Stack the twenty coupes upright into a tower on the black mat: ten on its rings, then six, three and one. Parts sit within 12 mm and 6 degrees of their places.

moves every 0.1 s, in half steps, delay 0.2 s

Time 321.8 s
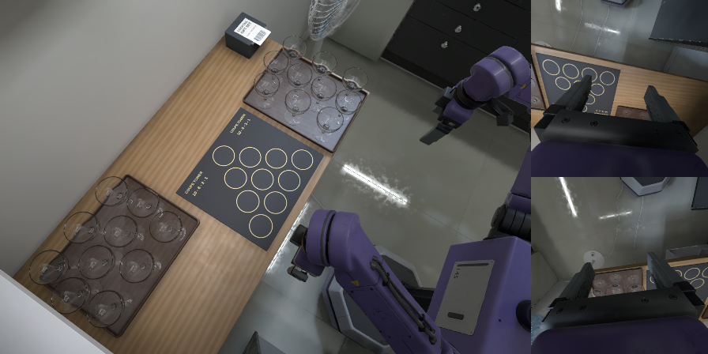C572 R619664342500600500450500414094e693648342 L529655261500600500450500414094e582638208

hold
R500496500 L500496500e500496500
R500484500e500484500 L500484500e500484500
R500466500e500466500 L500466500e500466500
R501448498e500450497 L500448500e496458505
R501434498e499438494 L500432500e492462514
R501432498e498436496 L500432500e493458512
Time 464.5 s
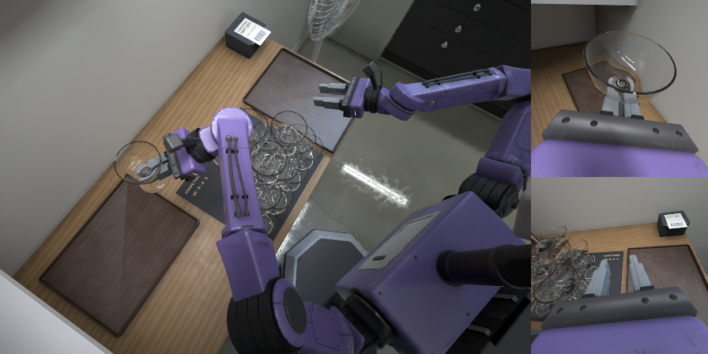C572 R545669368417543536540500592036e674637356 L444647299414542472469500595010e505608234

R503542552500524500500 L623452552498548499500
R502546551500524500500 L626456549498548499500
R497550550500524500500 L630460547500548500500
R495552546500524500500 L634462545500548500500e511490476
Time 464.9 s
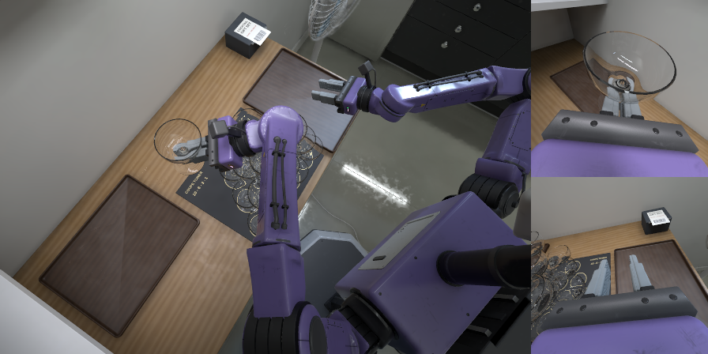C572 R545675377423542547553500585036e671638358 L464638308409542496495500600010e511602228

R490552540500520500500 L635466544501546498500e502496484
R489550534501518498500 L636470542501544498500e494504495
R488544526500514500500 L630474537500540500500e495504506
R490536520500510500500 L622478534500534500500e503502512
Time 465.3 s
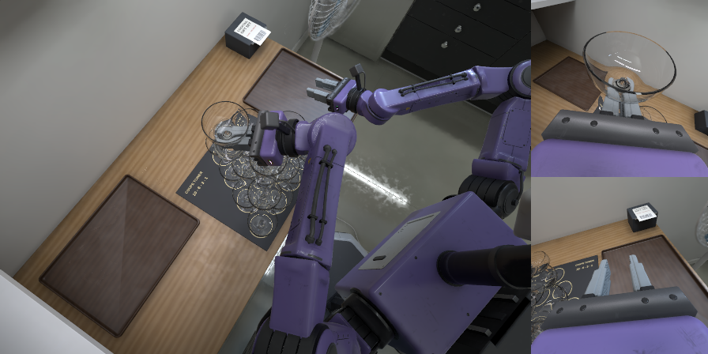C572 R545684385430543557563500578036e665639360 L486632315411542520522500598010e513600224

R493524512 L601482528500528500500e509496514
R495514506 L582488524498520499500
L555496516498514499500
R499502502 L532500511
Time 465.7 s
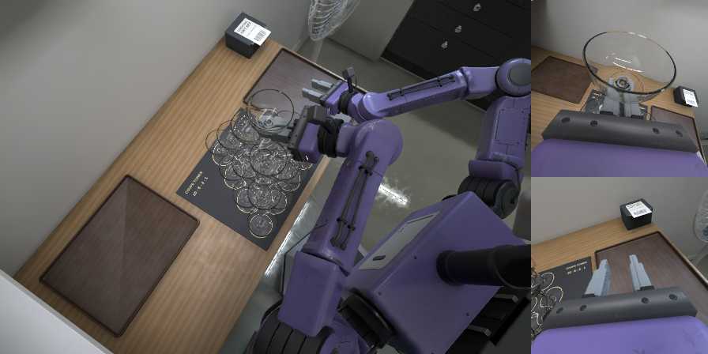C572 R543690388433543561567500574036e660641362 L505629320417542536540500592010e513600225

L515502506501504498500
hold
L502500501
hold
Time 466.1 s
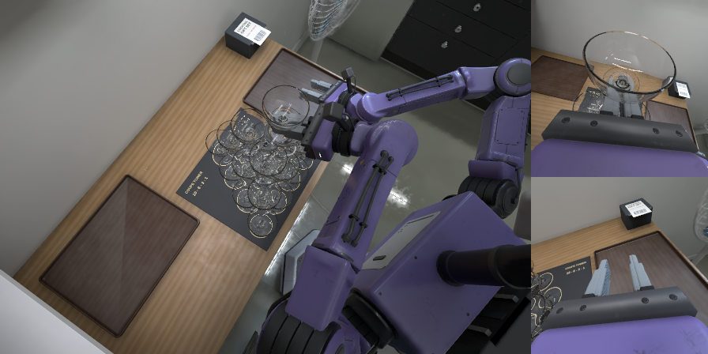C572 R543690388433543561567500574036e659641362 L511629322419542539544500590010e515599227

hold
L493512502
L489524504
L482534507
L481536508
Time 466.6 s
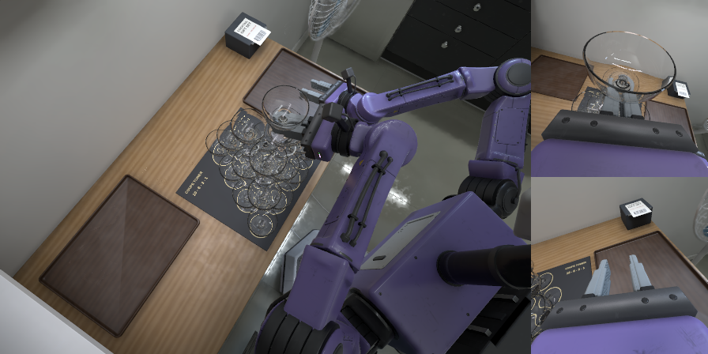C572 R543690388433543561567500574036e659641362 L510630322419542540544500590010e515600227

L480536510
L484532508
L488524506
L492516504
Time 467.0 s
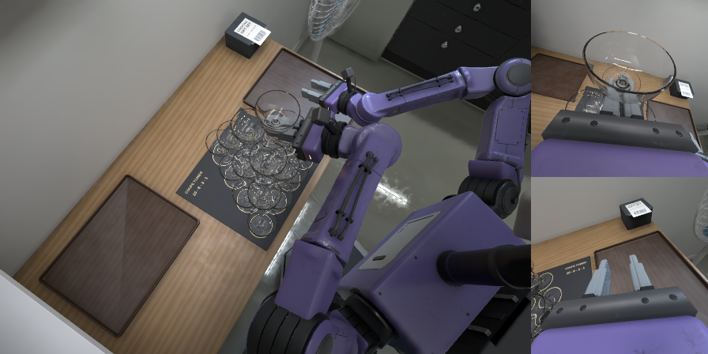C572 R543690388433543561567500574036e659641362 L507636324419542540544500590010e512601229

L493510502
L497506500500502500526
hold
hold
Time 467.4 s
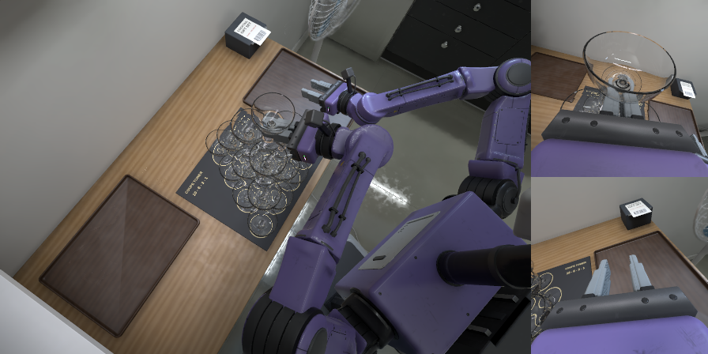C572 R543690389433543561567500574036e659641362 L506639325419542540544500590010e511603230

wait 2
L508496496
L516494492
L533486482
L551480476
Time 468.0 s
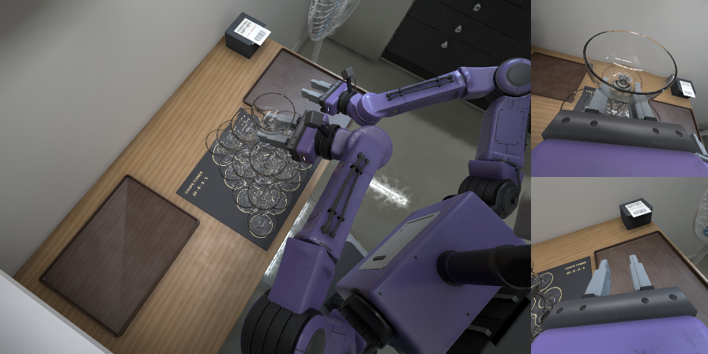C572 R543690388433543561567500574036e659641362 L506639324419543540545500590036e510603229

L568470466
L581462458e528482489
L587452448499506502500e513490482
L584452438500510500500e499498474
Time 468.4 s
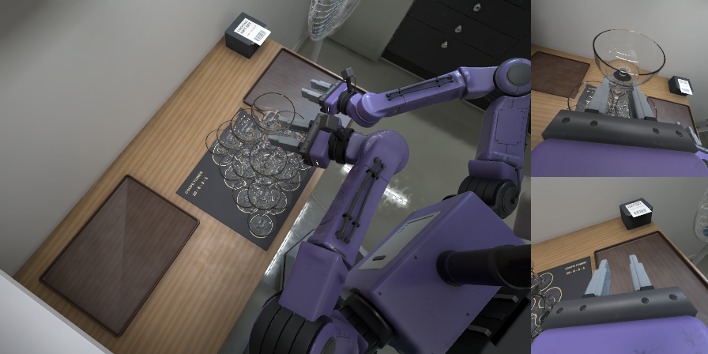C572 R543690388433543561567500574036e659641362 L513636321419542541545500589036e514600228

L562464427500510500500e485504466
L537484420500504500500e483506460
L508504429500496500500e485506464
L491518446498490499500
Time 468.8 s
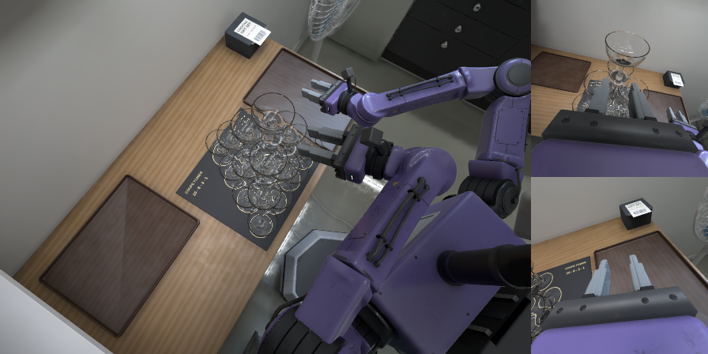C572 R543690389433543561567500574036e659641362 L527629311421542544549500587036e515599224

L484520468498490499500
L485518486498492499500
hold
hold
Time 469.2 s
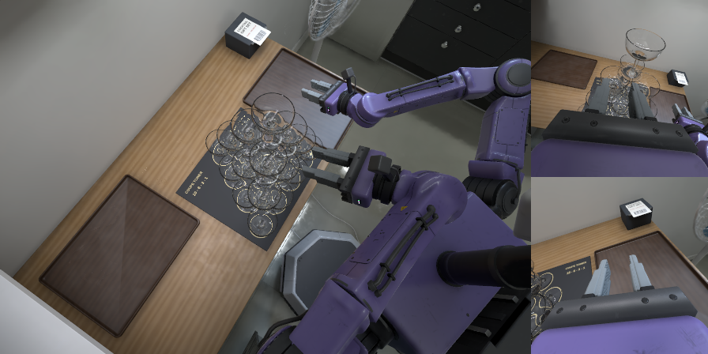C572 R543690388433543561567500574036e659641362 L527630301420542542546500589036e512600219

hold
hold
hold
hold
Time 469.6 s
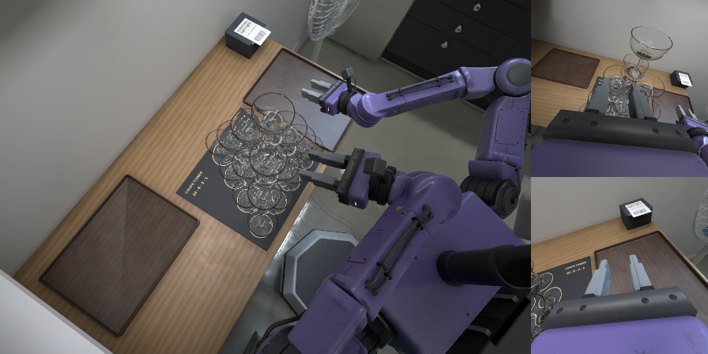C572 R543690388433543561567500574036e659641362 L526631301419543540544500590036e512600219

hold
hold
hold
hold
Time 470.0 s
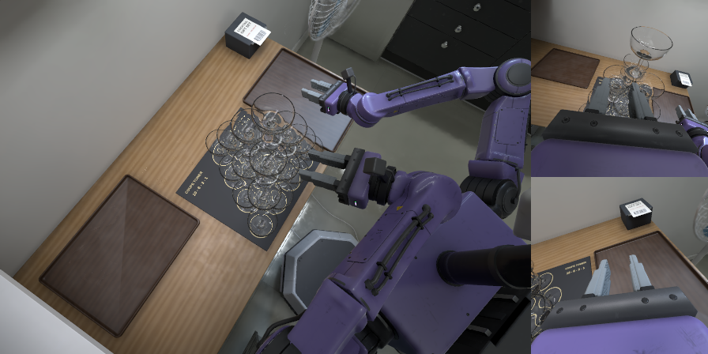C572 R543690388433543561567500574036e659641362 L526631301419543540544500590036e512600219

hold
hold
hold
hold
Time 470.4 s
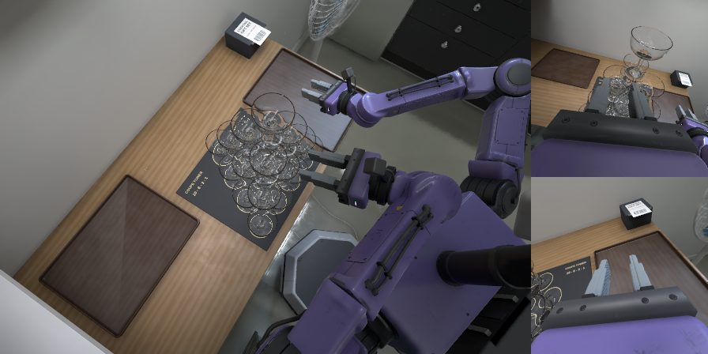C572 R543690388433543561567500574036e659641362 L526631301419543540544500590036e512600219

done
